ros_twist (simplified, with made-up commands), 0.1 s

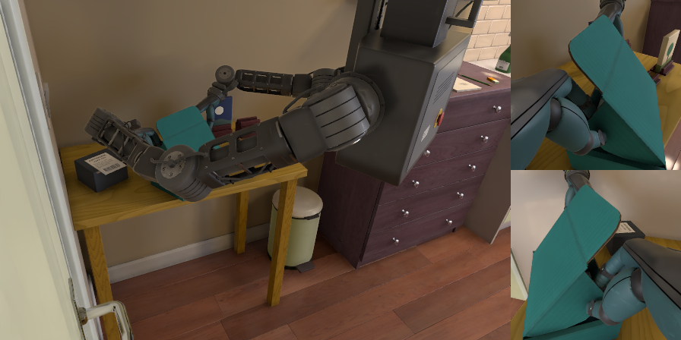R 604 -28 123, -40 33 -86, 53 85 7, 0, tips 14 39 123, 21 51 124, 4 57 126, -13 50 122. L 600 172 123, -41 -32 -85, -52 85 -7, 0, tips 15 -38 124, 21 -50 124, 5 -56 126, -12 -49 122. Base. Camera -207 881 752, 46 -71 -53, -81 -58 7

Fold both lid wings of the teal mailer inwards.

right_twist: {linear: {x: 0.000, y: 0.000, z: 0.000}, angular: {x: 0.00, y: 0.00, z: 0.00}}
right_gripper: {position: 0.000}
right_thumb: {thumb_x: -0.001, thumb_y: -0.012, thumb_z: 0.014}
right_index: {index_x: 0.003, index_y: -0.014, index_z: -0.006}
right_middle: {middle_x: 0.000, middle_y: 0.000, middle_z: 0.000}
right_ring: {ring_x: 0.000, ring_y: 0.000, ring_z: 0.000}
left_twist: {linear: {x: 0.003, y: 0.008, z: -0.006}, angular: {x: 0.00, y: 0.00, z: 0.00}}
left_gripper: {position: 0.000}
left_thumb: {thumb_x: 0.000, thumb_y: 0.000, thumb_z: 0.000}
left_index: {index_x: 0.000, index_y: 0.000, index_z: 0.000}
left_middle: {middle_x: 0.000, middle_y: 0.000, middle_z: 0.000}
left_ring: {ring_x: 0.000, ring_y: 0.000, ring_z: 0.000}
cmd_vel: {linear: {x: 0.000, y: 0.000}, angular: {z: 0.00}}
